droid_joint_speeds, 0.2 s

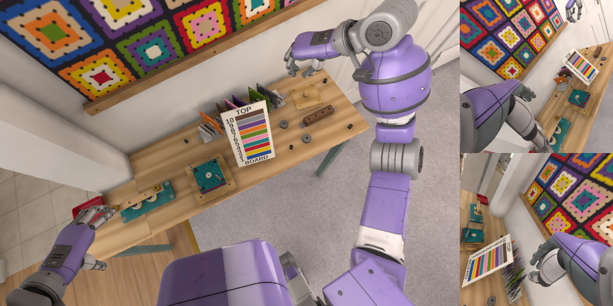R joints 96 56 -13 81 78 -101 -25, 537 -401 398, 17 0 -98, 81 57 14, 12, tips 15 34 124, 24 60 126, 6 60 125, -10 40 66. L joints 107 60 -34 123 -92 93 -159, 441 198 406, 17 0 -98, -81 58 -14, 96, tips 15 12 123, 21 -106 124, 4 -106 125, -13 -107 122. Torso joints 426. Base. Camera 248 -111 926, 36 -5 -93, -52 -84 -16

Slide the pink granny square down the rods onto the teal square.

[0.00, 0.00, 0.00, 0.00, 0.00, 0.00, 0.00, 0.88, 0.000, 0.000, 0.000, 0.000, 0.000, 0.000, 0.000, 0.000, 0.000, 0.000, 0.000, 0.000, 0.00, 0.00, 0.00, 0.00, 0.00, 0.00, 0.00, 0.00, 0.000, 0.000, 0.000, 0.000, 0.000, 0.000, 0.000, 0.000, 0.000, 0.000, 0.000, 0.000, 0.000, -0.050, -0.136, 0.17]
